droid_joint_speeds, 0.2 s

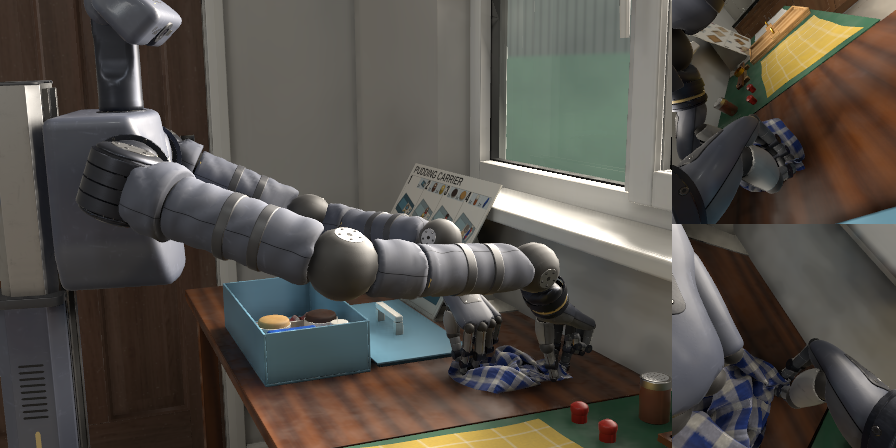R joints 69 26 -73 48 88 -48 -28, 722 -186 16, 1 1 -100, 76 65 1, 0, tips 13 35 125, 23 46 124, 7 48 126, -10 40 59, -21 40 53. L joints 64 -2 -70 56 73 -56 -28, 584 -145 14, 1 -1 -100, -26 96 -2, 0, tips 15 -31 123, 19 -45 124, 5 -42 123, -10 -41 59, -21 -40 53. Torso joints 613. Base. Camera 214 -1391 508, 13 97 -19, 99 -13 -3

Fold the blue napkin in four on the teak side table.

[0.10, 0.13, -0.02, 0.28, -0.09, -0.09, 0.23, 1.00, 0.000, 0.000, 0.000, 0.000, 0.000, 0.000, 0.000, 0.000, 0.000, 0.000, 0.004, -0.008, -0.001, 0.004, -0.005, 0.08, 0.07, 0.03, 0.22, -0.03, -0.11, 0.17, 1.00, 0.000, 0.000, 0.000, -0.005, 0.004, -0.002, 0.000, 0.000, 0.000, 0.000, 0.000, 0.000, 0.000, 0.000, 0.000, 0.001, 0.000, 0.000, 0.00]
